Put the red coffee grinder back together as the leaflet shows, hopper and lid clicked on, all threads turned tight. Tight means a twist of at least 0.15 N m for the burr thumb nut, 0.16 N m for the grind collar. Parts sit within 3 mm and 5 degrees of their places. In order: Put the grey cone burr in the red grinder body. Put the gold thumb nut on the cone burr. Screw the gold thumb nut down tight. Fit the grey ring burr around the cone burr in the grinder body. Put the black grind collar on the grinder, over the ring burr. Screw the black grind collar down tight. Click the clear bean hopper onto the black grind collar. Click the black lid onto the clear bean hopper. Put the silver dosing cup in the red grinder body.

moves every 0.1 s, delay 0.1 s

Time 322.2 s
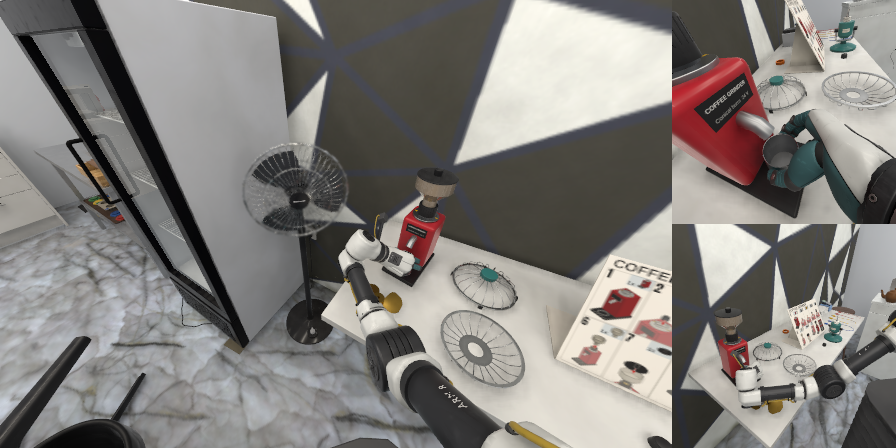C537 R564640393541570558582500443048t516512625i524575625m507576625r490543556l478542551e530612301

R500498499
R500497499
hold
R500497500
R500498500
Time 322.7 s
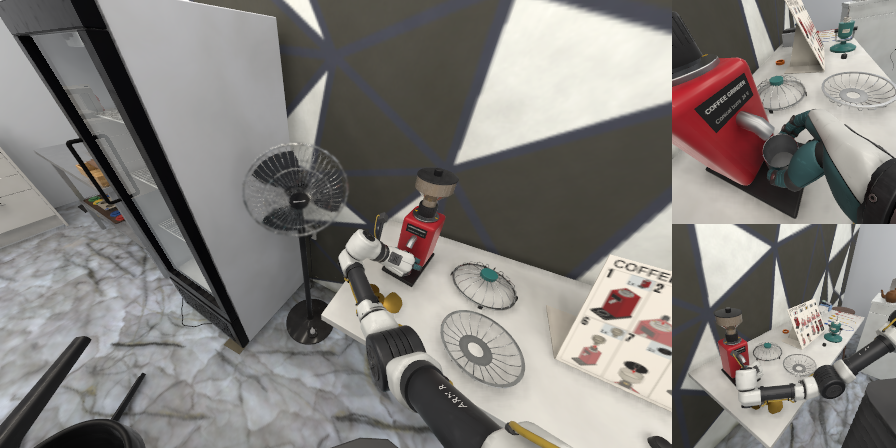C537 R564640393541571558582500443048t516512625i524575625m507576625r490543556l478542551e530612301

hold
R500500499t498513499i500496500
hold
hold
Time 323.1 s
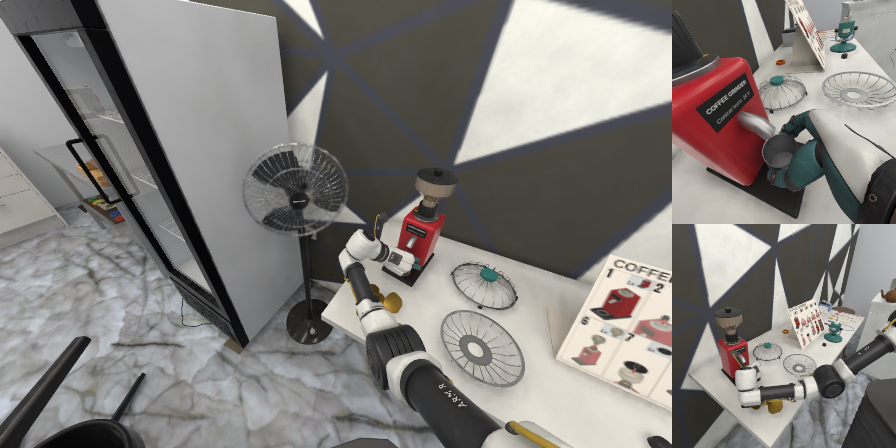C537 R564640393541570558582500443048t515512625i524575625m507576625r490543556l478542551e531612301

R500499499
R500497499
R499497499
hold
R498498500
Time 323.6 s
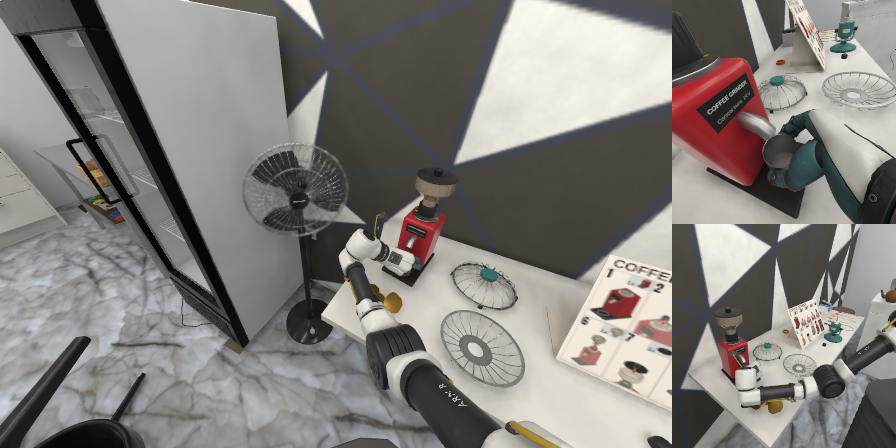C537 R564640393541571558582500443048t514512625i524575626m507576625r490543556l478542551e530612301

R499499500
R499500499t501514498m499494499
R499501499
hold
